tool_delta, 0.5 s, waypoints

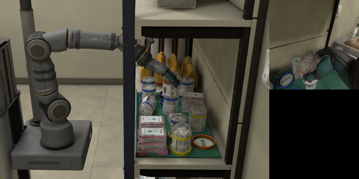R 138 494 1217, 56 76 32, 49 0 -87, 63, tips 13 2 105, 18 77 106, 3 77 106. Base. Camera 631, 0 40 92, 100 0 0

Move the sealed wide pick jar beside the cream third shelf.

R512541476500500500484t501513500i500491500m500494499 B500500500
